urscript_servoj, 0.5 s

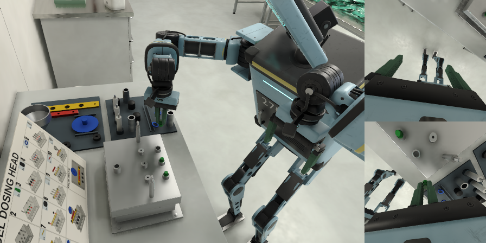R joints 110 49 -75 110 90 -101 16, 478 -237 969, 0 1 -100, 70 -71 0, 11. L joints 142 45 -81 122 120 -102 82, 361 175 1122, -1 0 -100, 0 -100 0, 110. Torso joints 405. Base. Camera 882 387 1612, -48 -59 -65, -82 57 8
servoj([1.9243, 0.8608, -1.3018, 1.9260, 1.5640, -1.7609, 0.2758]) # right
rq_move(229) # right
servoj([2.4835, 0.7809, -1.4184, 2.1246, 2.1028, -1.7864, 1.4283]) # left
rq_move(0) # left
set_torso([0.405])
set_base([0.000, 0.000, 0.0000])

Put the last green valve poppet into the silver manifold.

servoj([1.8981, 0.6549, -1.3384, 1.7206, 1.4838, -1.7167, 0.2671]) # right
rq_move(236) # right
servoj([2.4822, 0.7807, -1.4189, 2.1255, 2.1024, -1.7848, 1.4290]) # left
set_base([0.000, 0.000, 0.0001])
